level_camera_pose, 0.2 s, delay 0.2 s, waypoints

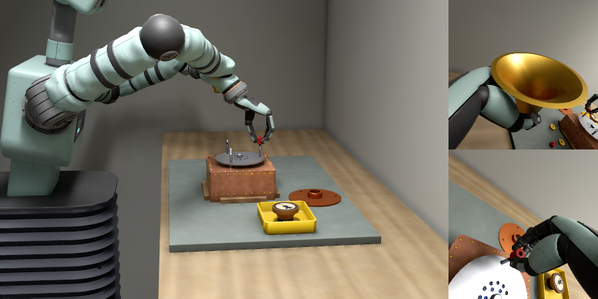R 86 369 1555, 5 100 1, 96 -4 -26, 7, tips 11 29 104, 20 48 106, 5 49 105. L -23 285 1970, 9 31 -95, -100 0 -9, 28, tips 13 -19 104, 20 -59 105, 6 -60 105. Base. Camera 1363, 0 25 97, 100 1 0
R521592639505600501596496474007t500500500i500500500m500500500 L494571743509531405400500491028t500500500i500500500m500500500 B500500500

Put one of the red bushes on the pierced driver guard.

R521593639505600501596496474000t501510497i498494498m500495498 L494571743509531405400500491013t501487497i500505499m500507498
